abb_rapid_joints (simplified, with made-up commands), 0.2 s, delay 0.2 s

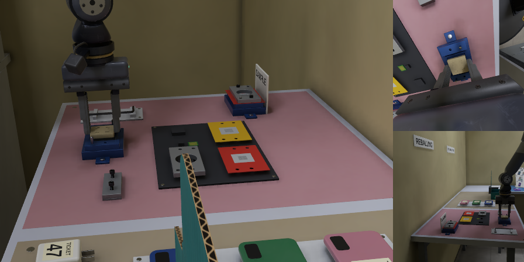R joints 5 35 113 0 32 -78, 396 -30 43, 0 0 -100, -95 30 0, 41. Torso joints 495. Camera 204 -869 368, 38 85 -37, 91 -42 -2
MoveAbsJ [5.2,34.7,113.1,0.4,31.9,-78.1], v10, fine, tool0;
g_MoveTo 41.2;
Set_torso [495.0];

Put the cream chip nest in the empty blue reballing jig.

MoveAbsJ [5.2,36.5,113.0,0.4,30.2,-78.2], v40, fine, tool0;
g_MoveTo 36.7;
